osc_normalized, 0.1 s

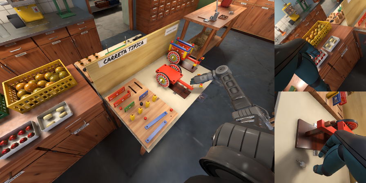R 232 -800 926, 27 -36 -89, 66 75 -10, 13, tips 15 27 125, 15 67 126, 7 43 74, -10 40 66. L 420 401 1341, 0 0 -100, -88 47 0, 96, tips 15 12 123, 21 -106 124, 4 -106 125, -13 -107 122. Base. Head -48 55. Camera 209 -53 1603, 39 -43 -81, -74 -67 0

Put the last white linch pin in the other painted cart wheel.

[-0.012, -0.010, -0.076, 0.004, 0.004, 0.034, 0.72, 0.000, 0.000, 0.000, 0.000, 0.000, 0.000, 0.000, 0.000, 0.000, 0.000, 0.000, 0.000, 0.000, 0.000, 0.000, 0.000, 0.000, 0.000, -1.00, 0.000, 0.000, 0.000, 0.000, 0.000, 0.000, 0.000, 0.000, 0.000, 0.000, 0.000, 0.000, 0.000, 0.000, 0.000, 0.000, 0.000]
